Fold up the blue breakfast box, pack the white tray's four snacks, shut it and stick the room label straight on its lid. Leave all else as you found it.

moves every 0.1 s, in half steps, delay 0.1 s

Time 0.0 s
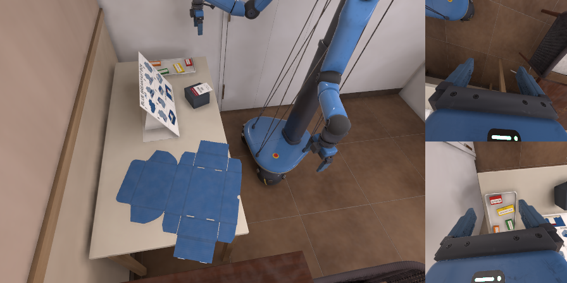C553 R482689611500600500527500404094e559650598 L615711389500600500527500404094e633663465

hold
B501502500
B503507498
B505514496
B508521494
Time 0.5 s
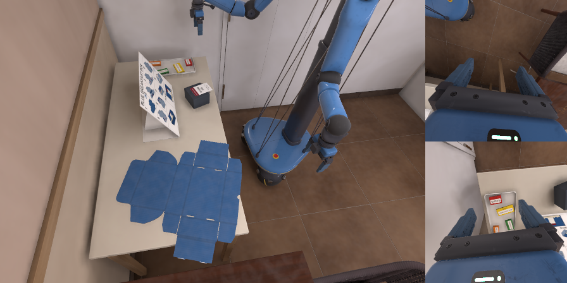C553 R482689610500600500527500404094e559650597 L614710387500600500527500404094e633663464

B511528493
B514534492
B516540490
B518545488
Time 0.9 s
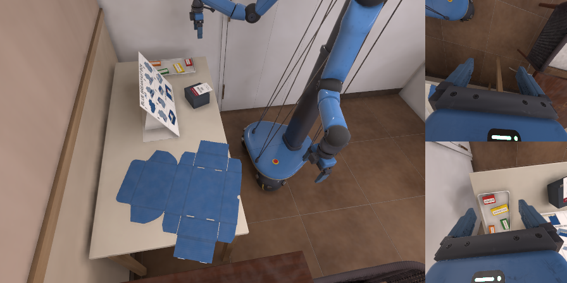C553 R482689599500600500524500403094e558650586 L609710374500600500525500403094e630663452

B520550487
B521553486
B523557485
B524560485
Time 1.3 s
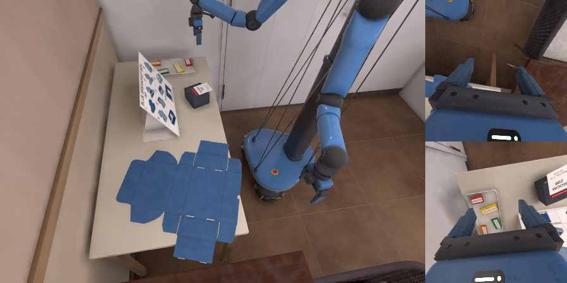C553 R482689582500600500520500402094e558650566 L599710351500600500520500402094e624663429

B525563484
B526564483
B527565483
B527565483
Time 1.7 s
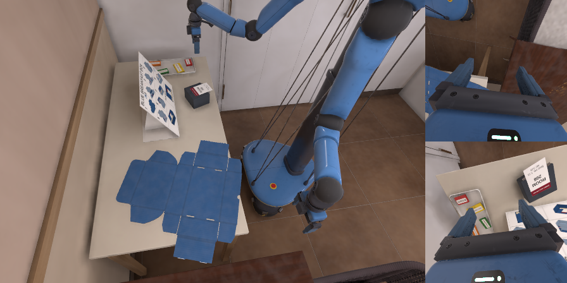C553 R481689559500600500515500401094e555650541 L586711323500600500515500401094e615663401

B526565483
B525563484
B524561485
B524558485
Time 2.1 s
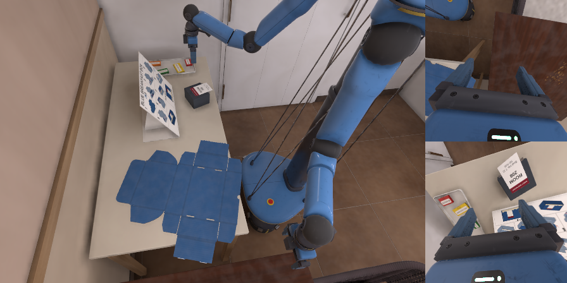C553 R478689537500600500510500401094e552650514 L571711296500600500510500401094e604663372

B522556485
B521551486
B519546488
B516541490
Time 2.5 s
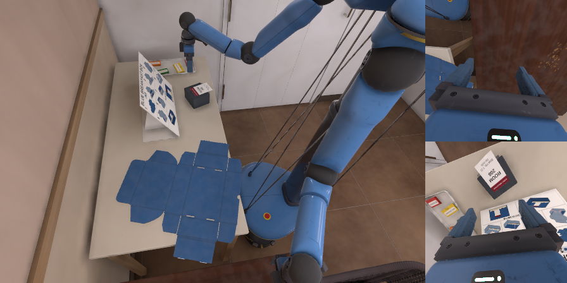C553 R474689516500600500506500400094e546650488 L555711271500600500506500400094e590663342

B514536491
B511530492
B509523494
B506516496
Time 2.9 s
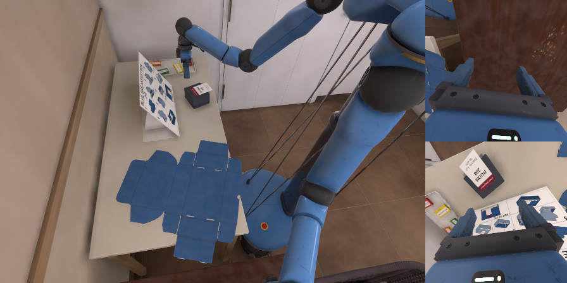C553 R472689507500600500503500400094e544650477 L548711260500600500503500400094e585663331

B504509498
hold
hold
hold
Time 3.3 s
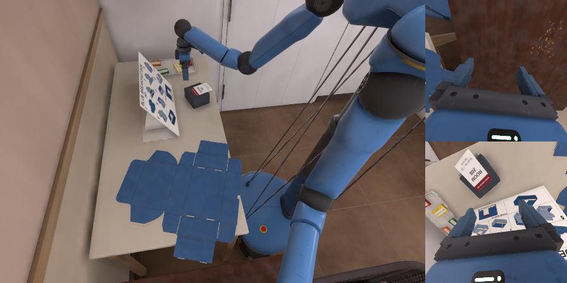C553 R471689504500600500503500400094e543650473 L546711257500600500503500400094e583663327

hold
hold
hold
hold
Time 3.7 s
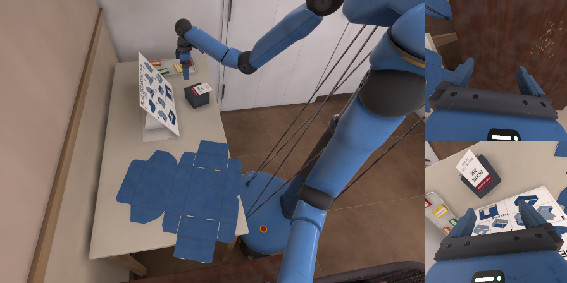C553 R472689505500600500503500400094e543650474 L546710257500600500503500400094e583663327

R500510500e500510500 L500510500e500510500
R502526502e500526500 L502524502e500526500
R502542502e500538500 L502538502e500538500
R500550500e502542500 L500550500e500542500
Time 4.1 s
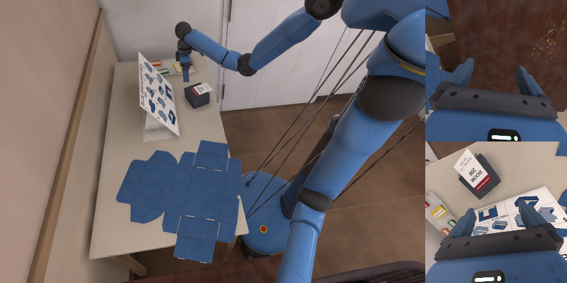C553 R472693504500600500503500400094e543653473 L546715257500600500503500400094e583666327

R498548500e502542498 L498550500e500542500
R500544500e500542500 L500544500e500542500
R500540500e500542500 L500542500e500542500
R500538500e500542500 L502540500e500542500
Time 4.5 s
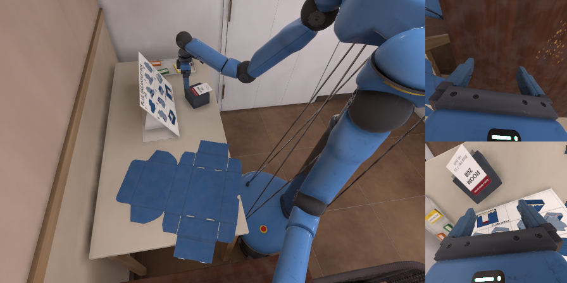C553 R472704504500600500503500400094e543662473 L546725257500600500503500400094e583675327

R500538500e500542500 L502538500e500542500
R500538500e500542500 L500538500e500542500
R500532500e500540500 L500532500e498542498
R500518500e498530502 L500518500e498530498
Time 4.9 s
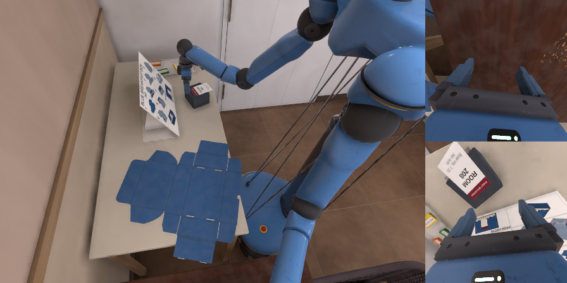C553 R472713504500600500503500400094e543671473 L546734257500600500503500400094e583684327

hold
hold
hold
hold
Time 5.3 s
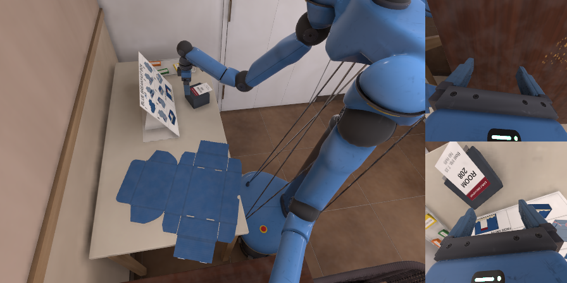C553 R472714504500600500503500400094e543675473 L546735257500600500503500400094e583688327

hold
R504510458502486502460 L480502539500516502500
R505518418503470507460 L461504578499534506500
R508520404503464507460 L454506593499540506500
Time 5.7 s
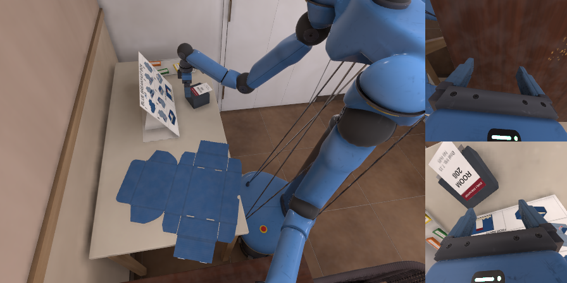C553 R472716495498600501514501401090e546678469 L542736265498600500490500400094e585689333

R508518404501464504460 L456504593501542504500
R508520402502462502460 L456504593501544504500
R508520402500462502460 L454506593503544505500
R508520404500462500460 L454506593503546505500
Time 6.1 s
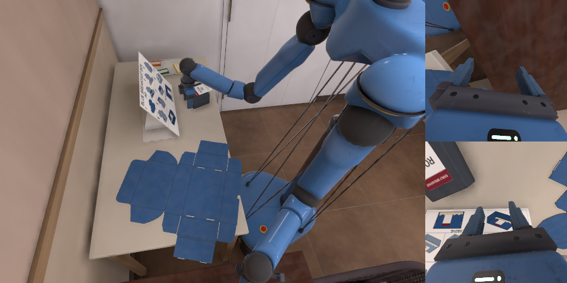C553 R474720477495600502538504408054e551682461 L533737283496600501463499407094e588690340

R508518404500462500460 L454504593503548505500
R508518404500460498460 L456504595505548505500
R510520404498460498471 L456504595506550503500
R510520404499462496500 L456506595504550503500
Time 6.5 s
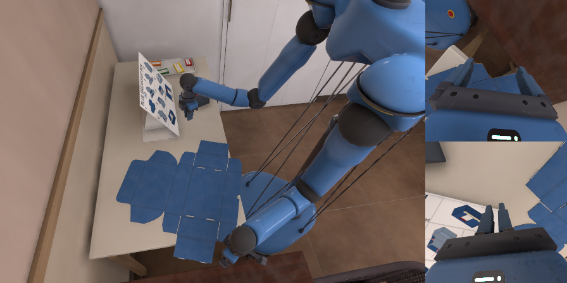C553 R475724455495600501564504423014e556684454 L524738304494600505432500426094e592691345

R510520404501462496500 L454506593504550503500
R508526406501462496500 L454504593506550503500
R510540414499464496500 L454504595506550503500
R506562444499476496500 L456504595506548503500
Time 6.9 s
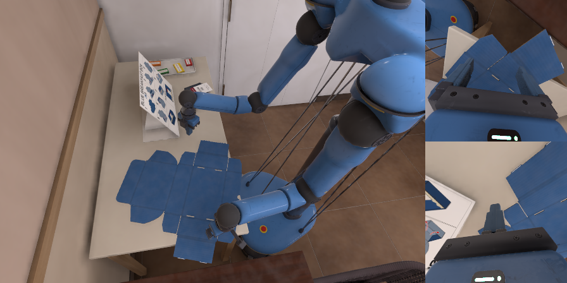C553 R478730434499600500583501445000e556684448 L514739325495599509410500457094e592691345

R503576474500490498500 L456504593506548503500
R501552492500496500500 L456504595506546501500
R500518498 L456504595506544501500
L456502595506544501500
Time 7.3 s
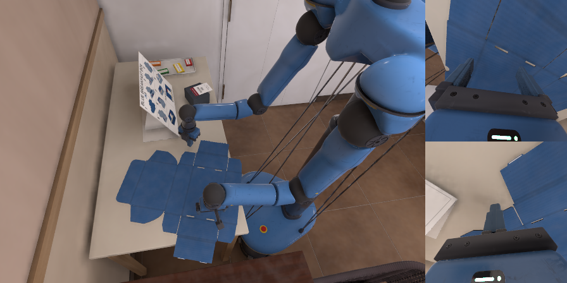C553 R478742429500600501588500452000e556684446 L505740346499599514400500492094e586690344

L459502588506540499500
L474500554504524499500
hold
hold
